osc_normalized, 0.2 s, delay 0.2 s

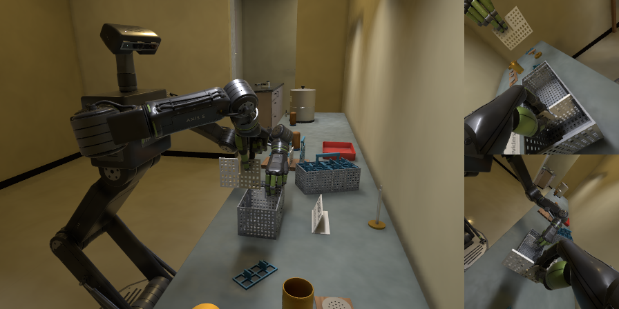R 491 -192 266, 0 6 -100, 1 100 6, 0, tips 15 39 124, 24 53 125, 6 54 125, -10 43 56, -22 42 51. L 520 52 82, -3 -11 -99, -1 99 -11, 0, tips 15 -37 124, 23 -51 126, 5 -51 125, -10 -43 56, -22 -42 50. Base. Camera 673 -959 530, -27 92 -29, 96 27 -3

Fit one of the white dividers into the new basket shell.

[0.000, 0.000, 0.000, 0.000, 0.000, 0.000, 1.00, 0.000, 0.000, 0.000, 0.000, 0.000, 0.000, 0.000, 0.000, 0.000, 0.000, 0.000, 0.000, 0.000, 0.000, 0.000, -0.004, 0.003, -0.009, 0.000, 0.000, 0.000, 1.00, 0.000, 0.073, 0.022, 0.009, -0.045, 0.017, 0.001, -0.035, 0.018, 0.000, 0.000, 0.000, 0.000, 0.000, 0.000, 0.000, 0.000, 0.000]
